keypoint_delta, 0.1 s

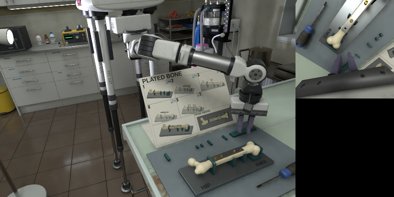R 322 445 589, 0 100 0, -97 0 26, 18. Base. Camera 552, -3 45 89, 100 7 0

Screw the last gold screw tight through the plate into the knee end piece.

R533500539500501514498501488
